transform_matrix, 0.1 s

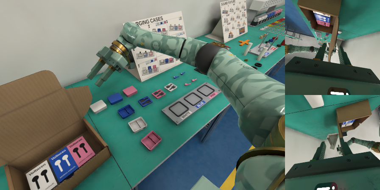R 601 -151 173, -10 85 -51, -99 -11 0, 46. L 517 205 204, 10 -85 -51, 99 12 0, 40. Base. Camera 190 -50 468, 57 -44 -69, -61 -79 0
right matrix: 0.059 -0.994 -0.096 0.601 -0.508 -0.113 0.854 -0.151 -0.859 -0.002 -0.512 0.173; gripper: 0.046
left matrix: -0.063 0.993 0.097 0.517 0.507 0.116 -0.854 0.205 -0.860 -0.004 -0.511 0.204; gripper: 0.040
base: 0.000 0.000 0.000

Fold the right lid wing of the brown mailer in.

left matrix: -0.063 0.993 0.103 0.523 0.503 0.121 -0.856 0.156 -0.862 -0.002 -0.507 0.199; gripper: 0.030
